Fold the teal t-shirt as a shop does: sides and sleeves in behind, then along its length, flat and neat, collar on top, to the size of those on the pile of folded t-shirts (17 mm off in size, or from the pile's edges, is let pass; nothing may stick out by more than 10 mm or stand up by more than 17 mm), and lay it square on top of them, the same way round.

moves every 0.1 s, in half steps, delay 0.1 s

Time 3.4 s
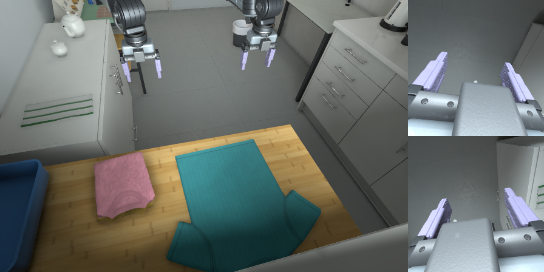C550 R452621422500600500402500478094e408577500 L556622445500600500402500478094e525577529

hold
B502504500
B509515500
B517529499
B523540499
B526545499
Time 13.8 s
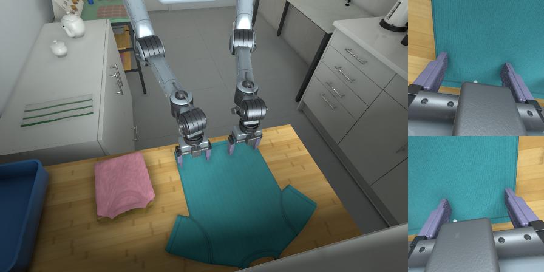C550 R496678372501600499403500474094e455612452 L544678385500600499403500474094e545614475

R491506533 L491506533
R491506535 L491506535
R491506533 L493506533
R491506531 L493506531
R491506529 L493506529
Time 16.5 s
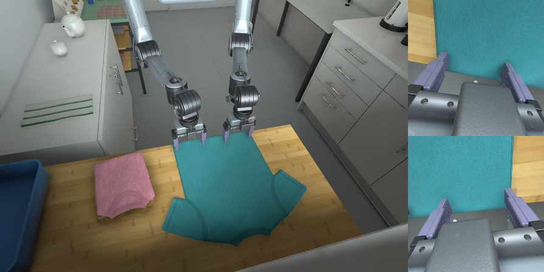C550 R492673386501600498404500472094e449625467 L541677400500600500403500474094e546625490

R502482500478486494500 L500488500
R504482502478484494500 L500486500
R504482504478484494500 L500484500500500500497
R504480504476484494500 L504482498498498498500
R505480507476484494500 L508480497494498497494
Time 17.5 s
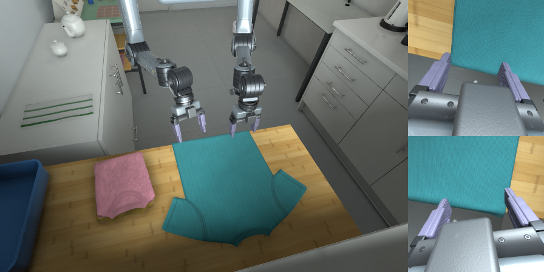C550 R495662389518590460416493446094e434633484 L546666397503600493404501471084e551625490

R509482513476482494500 L561460476490496495496
R511480513474482494500e446500515 L567456470490496495500
R511480511474482494500e439498510 L573454469490494495495
R509482513474482496500 L575454471490494497500
R513482515472482497500 L575456471488496497495
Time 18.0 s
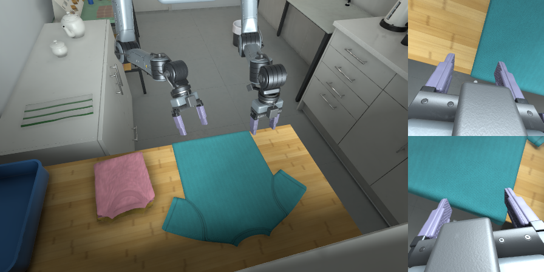C550 R497657393532576444425483436094e420634489 L563654390508599485406502467071e558622486

R517482516470484499500 L573460471488496495500
R519480516470484499500 L565466474488494495497
R520480518472484499500 L557468475488494495500
R522482522472484499500 L552472481490496495497
R526482523470484501500 L550472483492496495500
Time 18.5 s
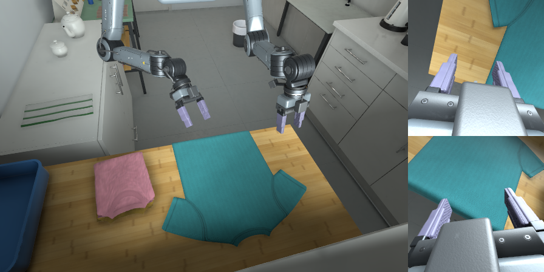C550 R502651397543559431436466431094e404630486 L582644383512596475407502462063e564618482

R528482523470484501500 L546472482492496495497
R530482523470484499500 L544474480492496495500
R532482525470484499500 L544474482490496497500
R532484525472484501500 L544476484490496497500
R534486525472484501500 L542478484492496495495
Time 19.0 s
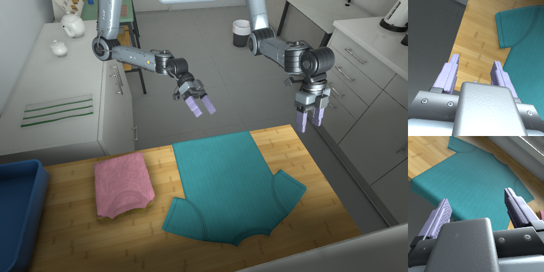C550 R510646404554538425447446435094e401629486 L595636378517593468409502459057e568615479

R536486525470484499500 L538478483492496495500
R536486527472484499500 L536480483492496497497
R536486527474486502500 L536482485492496497500
R534488525474490504500 L533482487492496497500
R534492525477496510500 L529484489492498497500
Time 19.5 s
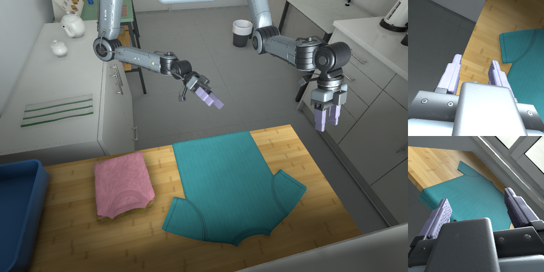C550 R519642411565518426456429445094e402629486 L605631373521590462411502455049e571612476

R534492523481500514500 L527486490494498497496
R536494523482504516500 L527488490494496497500
R538494524482506516500 L523488490494496497500
R538494524482506516500 L521490492494498497500
R538494524482504516500 L519492492494498497497
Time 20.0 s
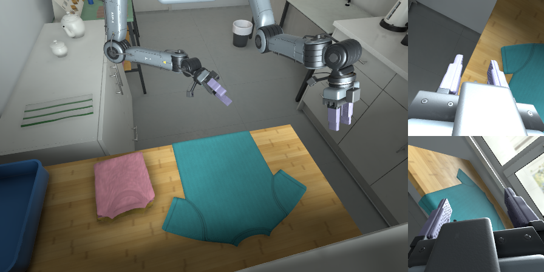C550 R529640418563511423466415460094e412633489 L613627370524587457412501452045e573610475

R540494524482504516500 L517494492496498498500
R542494524482506516500e554506505 L517494494496498498500
R544494524482504516500e554504505 L514494495496498498500
R544494524483504514500e555502511 L513494495496498498497
R544496524485504515500 L511496495496498498500
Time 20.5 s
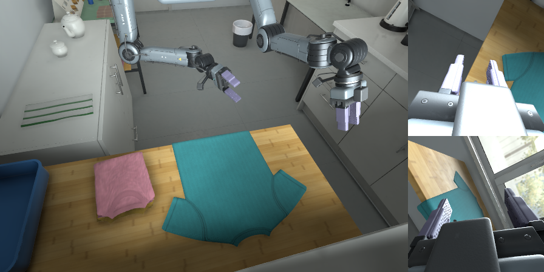C550 R540638424558507419479405477094e426635492 L618625368527585454413501451042e574608474

R546496524484506517500 L510498497496498500500
R546496524484506517500 L510498497496498500500
R548498525485504515500 L510498497496498498500
R548498525485504515500 L508498497
R544496522485504513500 L506500497498500500497
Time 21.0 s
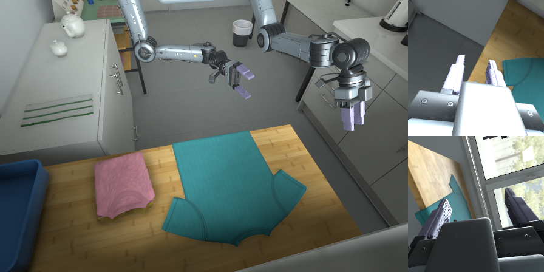C550 R553637431553503415493400493094e442634496 L621624367529583451414500449039e575608474

R529498515491502507500 L504498496498500500497
R508500505498500504500
L498500500
R498502500500500500500
hold
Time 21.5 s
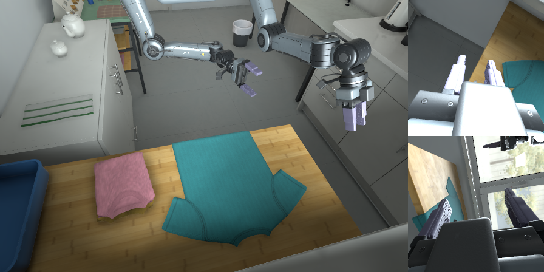C550 R559637434552500414500400500094e450633498 L621624367529582451414500449036e575608474

hold
hold
hold
B499502495
B499508482
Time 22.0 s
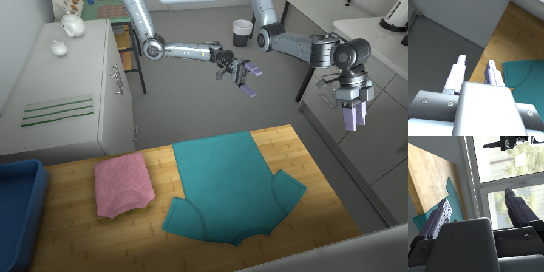C550 R559637435551500414500400500094e450633498 L621624367529582451414500449036e575608474

B498516465
B497523450
B497527441
B497527440
B497524446
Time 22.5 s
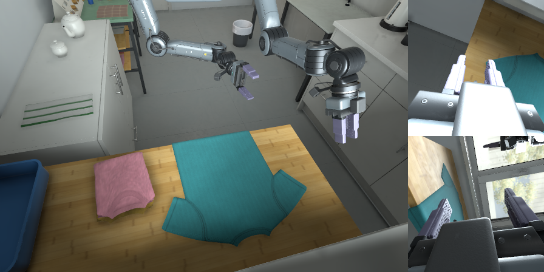C550 R554637428539500408500400500094e455633506 L606624352522582447408500462036e575608465

B498519458
B499511476
hold
hold
R498500500
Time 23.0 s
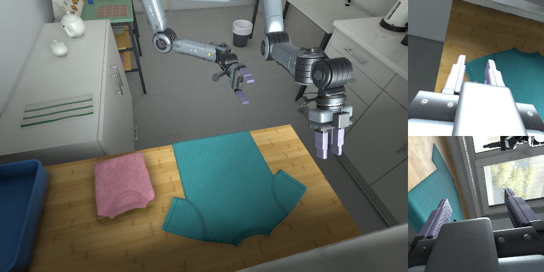C550 R549637423526500403500400500094e461633513 L590624340515582445403500474036e574608456

hold
hold
hold
hold
R500506500 L500506500
R500516500e500516500 L500516500e500516500
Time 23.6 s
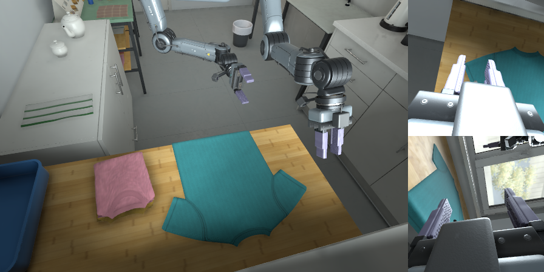C550 R548637423526500404500400500094e460633513 L590624341515582445403500474036e574608456

R500528500e500532500 L500528500e500532500
R500540500e500542500 L500540500e500540500
R500548500e500542500 L500546500e500542502
R500552500e500542502 L500552500e498544502
R500546502e500542502 L500548500e498542502
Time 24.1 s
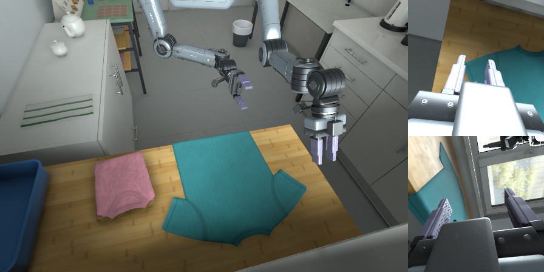C550 R549646423526500404500400500094e460641513 L590633341515582445403500474036e574616457

R500540500e500540500 L500542500e500542500
R500540500e500540498 L500538500e500540500
R500538500e500540498 L500536500e500540500
R500538500e500540500 L500538500e500540500
R500540500e500540500 L500540500e500540500
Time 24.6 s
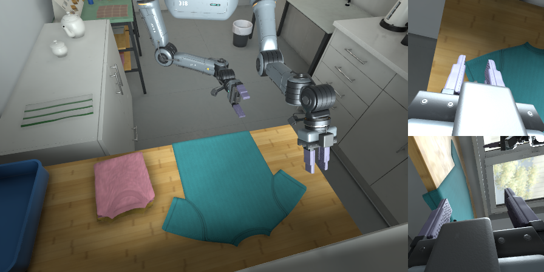C550 R549658423526500404500400500094e461652513 L590645341515582445403500474036e574628457

R500540500e500540500 L500540500e500540500
R500538500e500540500 L500538500e500540500
R500540500e500540500 L500540500e500540500
R500540500e500540500 L500540500e500540500
R500538500e500540500 L500540500e500540500
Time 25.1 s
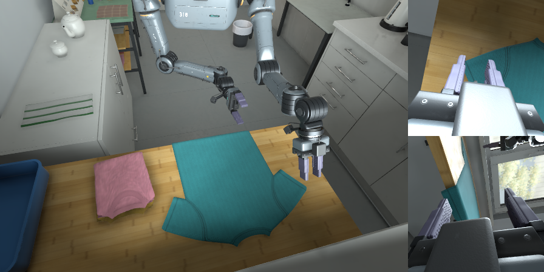C550 R549669423526500404500400500094e461663513 L590656341515582445403500474036e574639457

R500538500e500540500 L500538500e500540500
R500534500e500540500 L500534500e502538500
R500524500e498538498 L500524500e502534498
R500512500
L500502500
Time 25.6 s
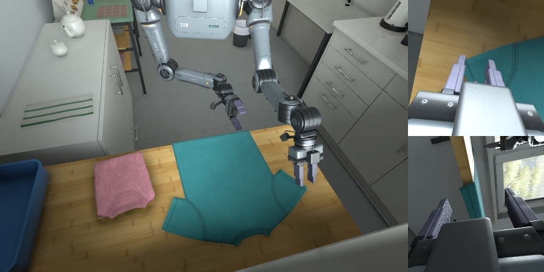C550 R549679423526500404500400500094e460674513 L590666341515582445403500474036e574649456

hold
hold
hold
R501502494 L500506500
R502502489 L500508500
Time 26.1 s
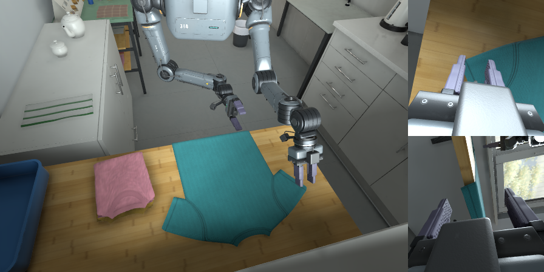C550 R549679423526500404500400500094e460675513 L590666341515582445403500474036e574650456

Re498498476 L500506500
R500500498e493496459
Re491492451
R500500498500500500495e493488452 L500500498
R501500494e499488460 L500506498
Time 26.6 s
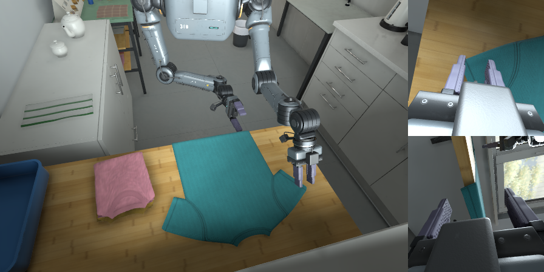C550 R549679421526500404500400500094e459674505 L590667341515582445403500474036e574650457

R504500487e503490471 L500514500
R504500487e503490473 L500512502
Re501490471
R502500500500500500496e501490469 L500500498
R503502491e503492481 L500506498
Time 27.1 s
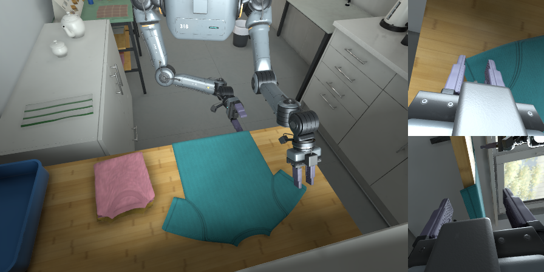C550 R549679419526500404500400500089e459671496 L590669341515582445403500474036e574651457

R504500479500500500496e507496493 L498516500
R506500475e508492488 L498524500
R505500473500500502497e508486474 L498526500
R505500473e508486474 L500524500
R506500477e507490484 L500520498
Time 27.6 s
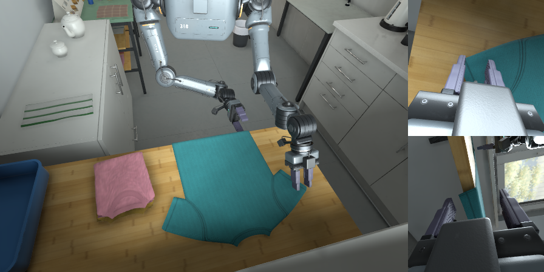C550 R550679414526500403500400500078e461668491 L590673341515582445403500474036e573652458

R505500483e506494491 L498516500
R501500486 L498514500
R500502490 L498510500
R501502496502500500497
R500500502502500500497
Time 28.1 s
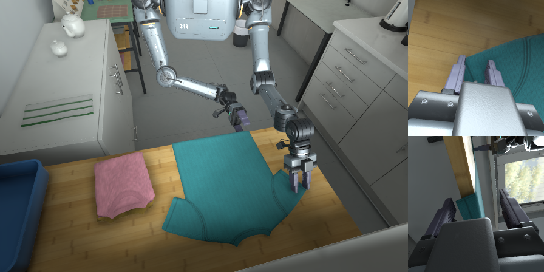C550 R551679409526500403500400500078e462666488 L590676340515582444403500474036e573652459

hold
hold
hold
hold
hold
R500502500500500500491 L498508502500500500494
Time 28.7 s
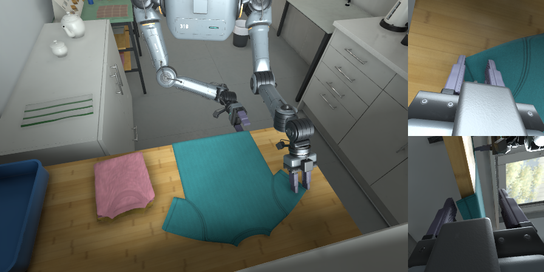C550 R552679409526501403500400500075e462666488 L590676340515582444403500474036e573652459

hold
R498500502
hold
hold
hold
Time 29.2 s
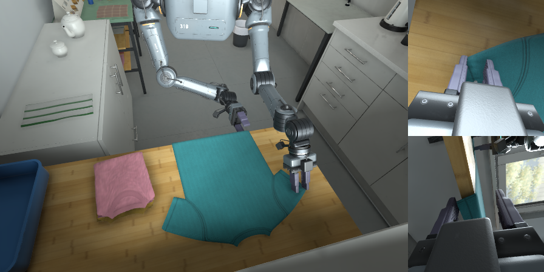C550 R551679409526500403500400500066e462666488 L590676340515581444403500474030e573653459

R500500500500500500492 L498506502502500500497
hold
R500500502500500500483 L496508501502500502496
R499500504 L494506501
R499500504500500500491 L494506501502500500496
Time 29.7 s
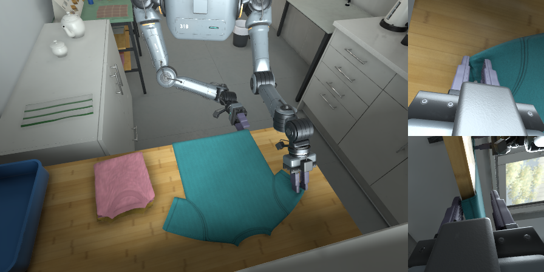C550 R552679409526500403500400500049e462666488 L589676340515582444403500474023e573652459

L494506501
R499500504500500500491 L494506501500500500496
L494506501
R497502505500500500492 L494508501502500502496
R497500505 L494508499
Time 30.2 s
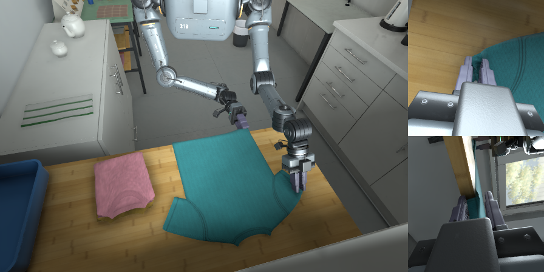C550 R551679410526500403500400500025e462666488 L588676340515581444404500474012e573652459

R499500504500500500491 L494506501500500500494
R499500504 L492506501500502500494
R499500504500500500493 L494508501
R498500502500500500493 L494508501
R498500502500502500495 L492506501
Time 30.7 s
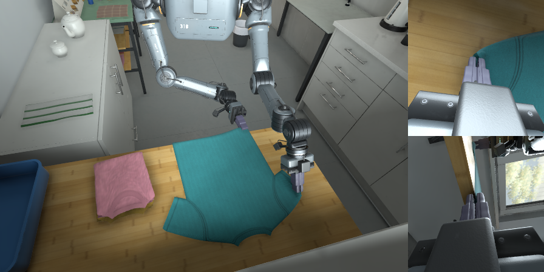C550 R551679411526500404500400500005e461667489 L587676340515581444403500474003e572652458

hold
R498502502500500500500 L496508501
hold
hold
hold
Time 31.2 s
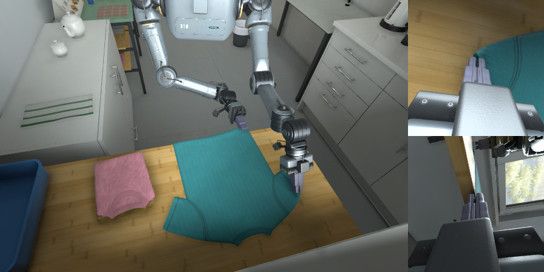C550 R551679411526500403500400500003e462667489 L586676339515581444403500474003e572652458

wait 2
R500494502503500491500 L496496503
R498490502505500481500 L496486503
R498490500506500479500 L498480500
R500488498506500479500 L498478498
R500488498506500477500 L498478498
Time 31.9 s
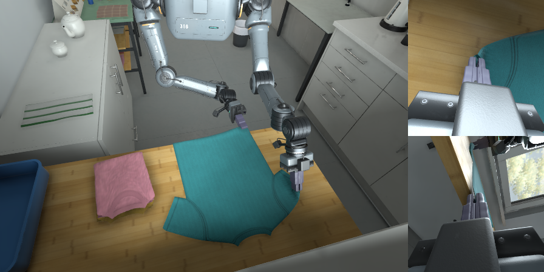C550 R551677411526500403487401496003e461667490 L586674340515582444403500475003e572651458

R498488500506500477500 L496478499
R496488501506500477500 L493478497
R496488499506500475500 L491478497
R496488499508500474500e494502499 L491478497
R494488499508500474500 L489478498
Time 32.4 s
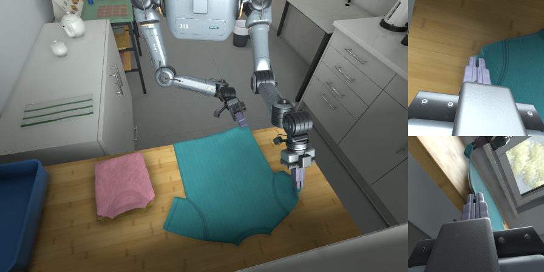C550 R550674411526500403465407491003e460668491 L584667339515582444403500474003e572650456

R494488499508500474500 L487478496
R494490499507500472500 L487478496
R493490497507500472500 L485478497
R491488497507500470500 L483478495
R489486498507500470500 L481478493
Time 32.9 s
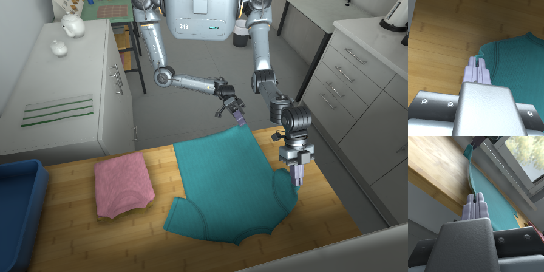C550 R548670410526500403442420484003e459669492 L580661338515582444403500474003e572647454

R489488498507500470500 L479478494
R489490496508500468500 L477480494
R487490496508500468500e488504502 L475482494
R485488497508500468500 L472482493
R485488497508500466500 L472482493
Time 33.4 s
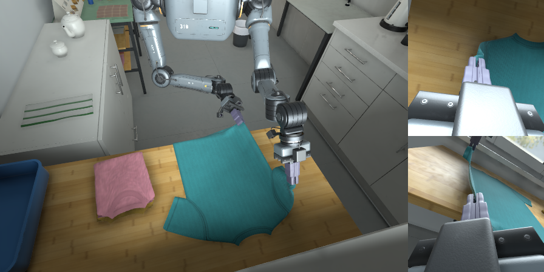C550 R545667409526500403422442479003e456671494 L574656337515582445403500474003e570644451

R485492497510500466500 L470482491
R483494497510500466500 L470486491
R483492495508500466500 L468488492
R483494495510500464500 L464488490
R483494495510500464500 L464492490
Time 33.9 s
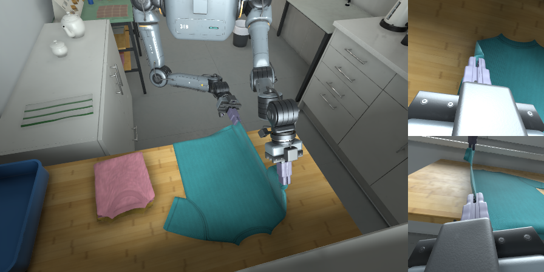C550 R540665408526500403407472475003e453672497 L565651334515582444403500474003e568640448

R481496495510500464500e485504509 L464494490
R481498495510500464500e485504507 L464496490
R481500495510500464500 L462498491
R481500495510500464500 L464500490
R481500495510500464500 L464502490
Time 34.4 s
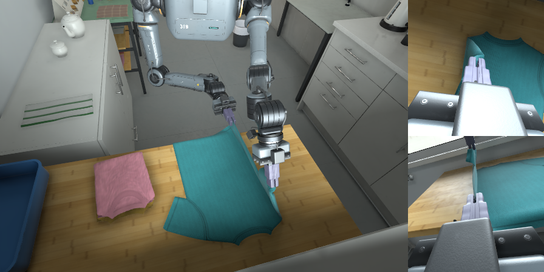C550 R535664407526500403404508474003e449674501 L555650331515582444403500474003e563636445

R483502495510500464500 L464506490
R483504495510500464500 L464508490
R483504495508500464500 L468510492
R483506497508500466500 L468510492
R483506497510500466500e490502510 L470512491
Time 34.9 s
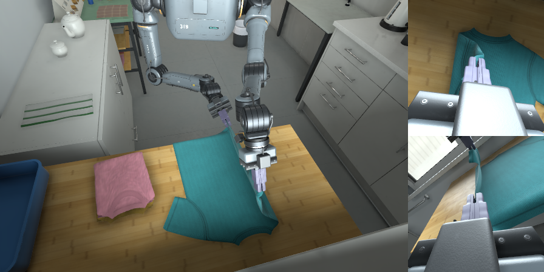C550 R530665406526500403413543477003e447675505 L546652329515582445403500474003e558632443

R485508497510500466500 L470514493
R487508494508500468500 L472516493
R487508498508500468500 L475516494
R487510498508500468500 L477518494
R489510498509500470500 L479518494
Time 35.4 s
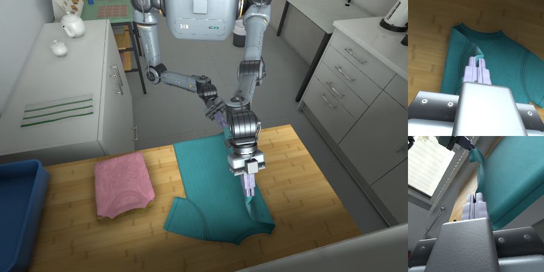C550 R526667405526500403431570482003e445676509 L538656327515582444403500474003e553629443

R489510496507500470500 L481520495
R491510497507500470500 L483518495
R492512499507500472500 L483520497
R494510499508500474500e499500506 L485520497
R493510497508500474500 L489520496
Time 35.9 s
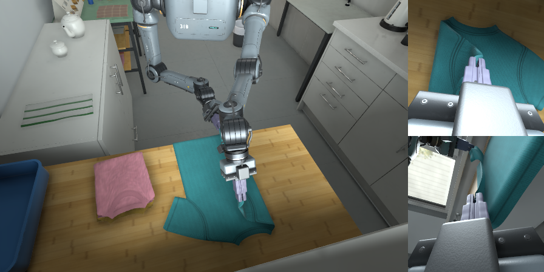C550 R524670404526500403453587487003e445677514 L533662326515582445403500474003e549626442

R495510497508500474500 L489518496
R496510499508500474500 L489520498
R496510501506500477500 L492518499
R498506500503500485500 L498510498
L500502500
